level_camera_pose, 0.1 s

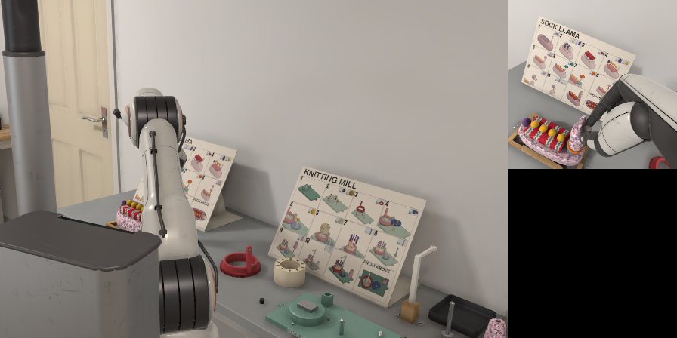R -291 521 1596, -25 95 20, 64 0 77, 2, tips 22 49 177, 22 83 179, 9 62 98, -14 58 87, -30 57 79. Base. Camera 1552, 1 29 96, 100 -3 0
R427630649475595520564500577002t500500500i500500500m500500500r500500500l500500500 B500500500

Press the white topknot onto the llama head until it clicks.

R427631649475595520564500577000t501507498i501492497r500500499l501500500
